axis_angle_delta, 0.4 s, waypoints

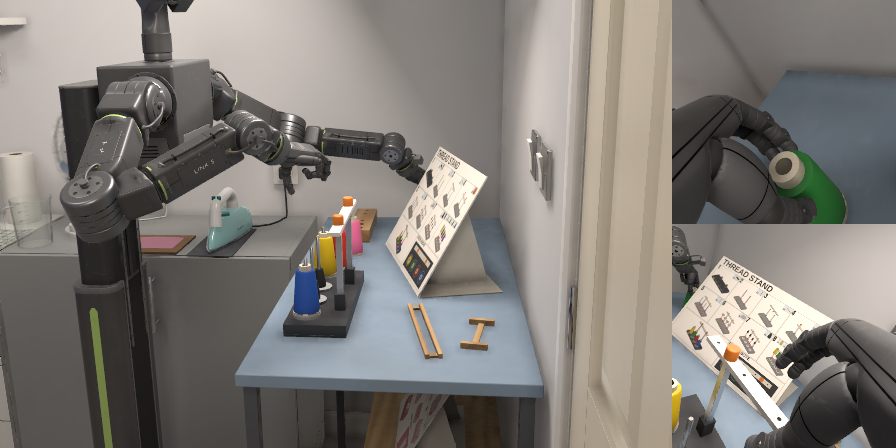R 410 -189 1141, 6 47 -88, 79 52 32, 57, tips 13 5 105, 20 74 105, 6 74 106, -8 34 56, -18 33 50. L 646 473 941, 22 -16 -96, -59 -81 0, 35, tips 13 -14 104, 20 -61 106, 5 -62 105, -8 -34 56, -18 -33 50. Base. Camera 680 -1673 1449, -14 96 -25, 99 13 -3

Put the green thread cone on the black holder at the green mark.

right position: 0.0 -0.1 0.0; rotation: -0.04 0.47 -0.88 0.9; thumb: 0.0 0.0 0.0; index: 0.0 0.0 0.0; middle: 0.0 0.0 0.0; ring: 0.0 0.0 -0.1; little: 0.0 0.0 0.0
left position: -0.2 0.0 2.7; rotation: -0.90 -0.18 -0.40 0.7; gripper: 1.9; thumb: 0.1 -1.4 -0.2; index: -0.1 0.6 -0.1; middle: 0.0 0.7 -0.1; ring: 0.0 0.0 -0.3; little: 0.1 0.0 -0.3
base: 0.0 0.0 0.0
